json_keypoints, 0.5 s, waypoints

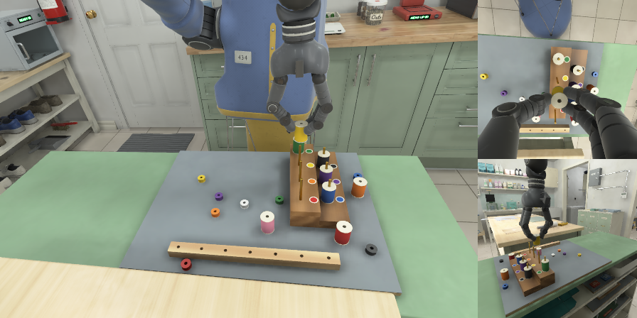R 544 205 191, 3 6 -100, -17 98 5, 16, tips 0 -20 176, 15 20 178, -15 18 178. Camera 1080 272 509, -73 -30 -61, -32 94 -9
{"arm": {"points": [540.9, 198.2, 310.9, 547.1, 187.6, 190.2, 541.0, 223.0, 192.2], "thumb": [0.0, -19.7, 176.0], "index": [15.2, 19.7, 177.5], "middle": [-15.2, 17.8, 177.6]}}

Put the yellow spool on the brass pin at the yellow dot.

{"arm": {"points": [527.3, 196.4, 294.0, 533.6, 192.8, 173.8, 530.1, 213.5, 174.8], "thumb": [0.0, -3.2, 169.1], "index": [15.2, 6.3, 172.7], "middle": [-15.2, 6.3, 173.2]}}
